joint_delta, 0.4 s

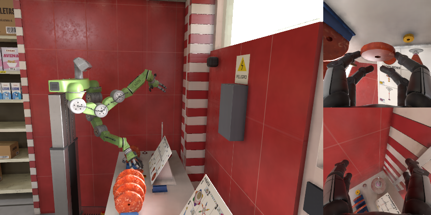R joints -30 72 41 16 59 -96 91, 651 269 696, 35 76 -55, 91 -41 0, 126, tips 18 -74 147, 18 74 147, -18 74 147, -18 -74 147. L joints -42 -10 42 58 5 -55 -46, 520 -157 109, 59 -36 -72, 33 92 -19, 74, tips 18 46 146, 18 -44 147, -18 -15 142, -18 15 142. Torso joints 772. Base. Camera 670 -1669 864, 1 98 -17, 100 -1 1

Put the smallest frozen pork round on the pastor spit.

R499514480496495510493500t500500500i500500500m500500500r500500500 L505501499498506502493486t500492500i500513499m500489503r500511503 B467439556
